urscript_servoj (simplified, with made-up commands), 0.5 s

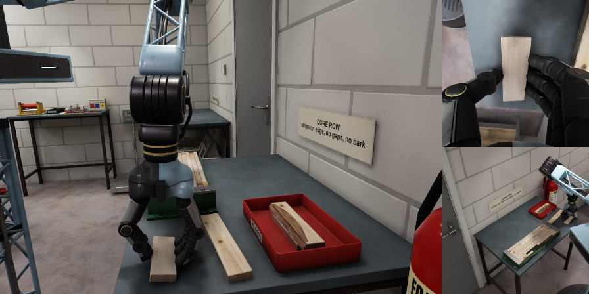R joints -30 73 -46 112 -95 -43 82, 609 -82 30, -4 -1 -100, 90 43 -4, 39, tips 0 -33 176, 30 29 178, 0 29 178, -30 30 178. Torso joints 709. Camera 855 -524 336, -27 94 -22, 96 27 -3
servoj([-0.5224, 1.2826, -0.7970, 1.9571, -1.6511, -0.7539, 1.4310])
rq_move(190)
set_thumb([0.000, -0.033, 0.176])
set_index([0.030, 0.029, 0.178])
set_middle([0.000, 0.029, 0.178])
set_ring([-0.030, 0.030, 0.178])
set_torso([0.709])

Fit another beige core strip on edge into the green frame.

servoj([-0.6177, 1.4411, -0.9354, 1.7047, -2.0880, -1.0190, 1.9230])
rq_move(222)
set_thumb([0.000, -0.025, 0.174])
set_index([0.030, 0.025, 0.177])
set_middle([0.000, 0.024, 0.178])
set_ring([-0.030, 0.025, 0.177])
